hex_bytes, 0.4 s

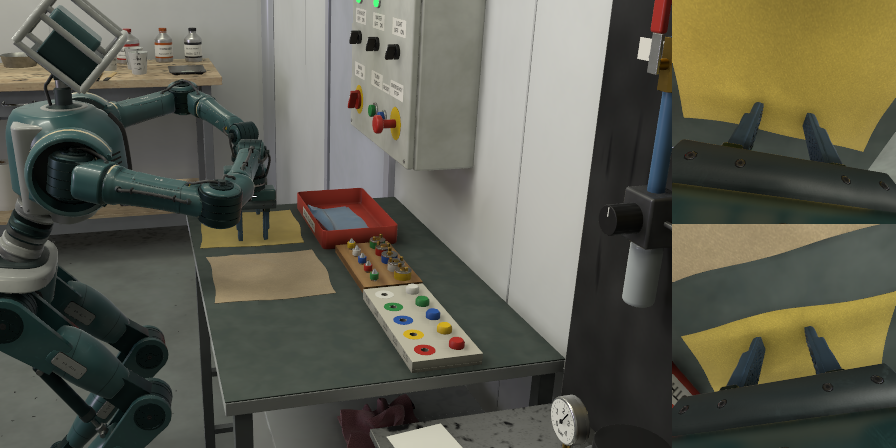R -197 662 1738, 0 100 -1, -98 -1 -20, 50. L -233 660 1919, 0 100 0, -98 0 -19, 50. Base. Camera 679, 0 34 94, 100 -1 0

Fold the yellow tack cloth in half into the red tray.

7FD80384B8008008008AE8067FA8478008008008AE800800800
